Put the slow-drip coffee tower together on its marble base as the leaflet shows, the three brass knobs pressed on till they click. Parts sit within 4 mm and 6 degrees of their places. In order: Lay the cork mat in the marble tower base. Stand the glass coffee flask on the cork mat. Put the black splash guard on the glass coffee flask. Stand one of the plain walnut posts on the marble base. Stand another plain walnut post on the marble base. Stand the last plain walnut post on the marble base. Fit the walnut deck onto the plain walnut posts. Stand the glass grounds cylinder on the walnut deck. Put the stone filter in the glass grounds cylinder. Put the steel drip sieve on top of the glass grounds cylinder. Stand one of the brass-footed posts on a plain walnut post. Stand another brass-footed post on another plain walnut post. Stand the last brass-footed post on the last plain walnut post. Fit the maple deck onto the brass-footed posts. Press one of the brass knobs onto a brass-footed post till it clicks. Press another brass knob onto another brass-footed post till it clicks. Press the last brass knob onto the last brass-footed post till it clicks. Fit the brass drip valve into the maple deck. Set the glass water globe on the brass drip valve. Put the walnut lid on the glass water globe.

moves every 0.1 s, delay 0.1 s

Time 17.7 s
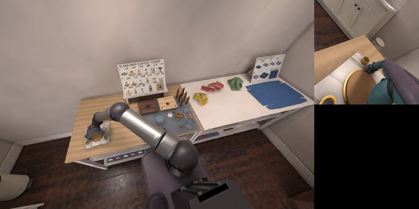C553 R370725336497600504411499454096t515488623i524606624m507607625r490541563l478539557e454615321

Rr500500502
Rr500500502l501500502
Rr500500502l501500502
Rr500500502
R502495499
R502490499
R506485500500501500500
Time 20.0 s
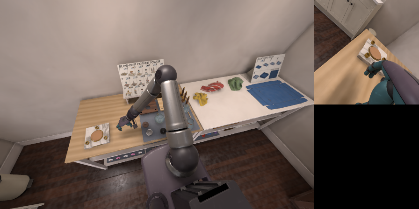C553 R442707343498600503403499476068t515505625i524588625m507589625r490540566l478539560e519580347

R571491509500507500500e564489494
R571492509499507500500e558486488
R571493509499506500500e553485484
R571493509499506499500e549484480
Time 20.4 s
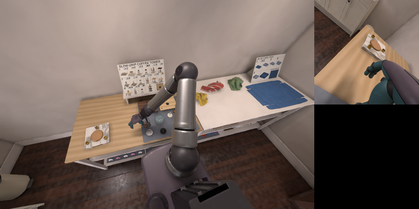C553 R468703346498600503401499485068t515506625i524588625m507589625r490540566l478539560e540576344

R571493509499506499500e544484478
R571493508499507499500e540483476
R570494509500507500500e535484475
R571494508500507500500e531485474
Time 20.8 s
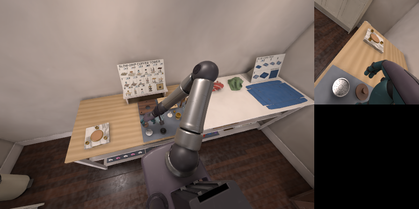C553 R489702348499600502400499492068t515506625i524588625m507589625r490540566l478539560e555571335

R571495509499507500500e527486475
R571495509499506499500e524488476
R570495509499506499500e520490479
R570496508499506499500e512491484
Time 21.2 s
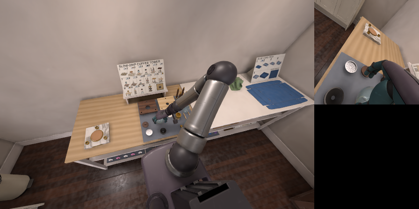C553 R513700351499600502400499499068t515506625i524588625m507589625r490540566l478539560e563567327

R570496509500507499500e509493487
R570496509500507499500e511497489
R571497509499507500500e516501489
R571498509499506500500e513504494
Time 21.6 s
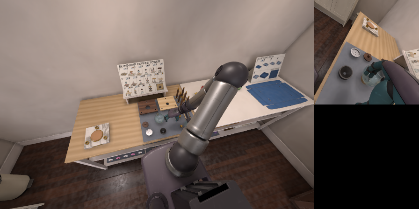C553 R536699353499600502400499507068t515506625i524588625m507589625r490540566l478539560e568565322

R571499508499506500500e510507499
R570501509500506499500e512510501
R570502509500507499500e517514500
R566505508500506499500e521518499
